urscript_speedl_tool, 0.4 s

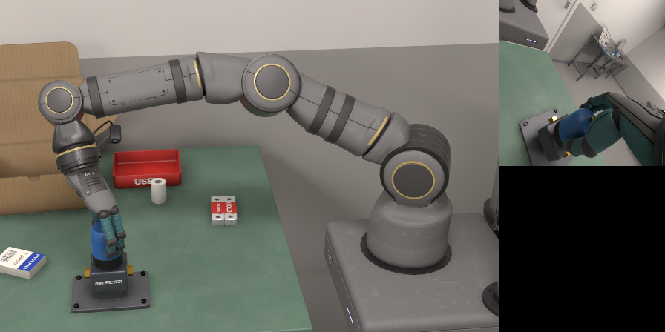R -210 709 1047, 0 100 0, 50 0 -87, 41, tips 14 12 104, 21 65 105, 6 65 105. Base. Camera 808, 0 48 88, 100 -1 0

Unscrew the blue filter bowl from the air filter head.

speedl(in_tool([0.000, -0.001, 0.003, 0.00, -0.02, 1.62]), a=5)
rq_move(89)
set_thumb([-0.001, -0.021, 0.000])
set_index([-0.001, 0.018, 0.000])
set_middle([0.000, 0.019, 0.001])
set_base([0.000, 0.000, 0.000])
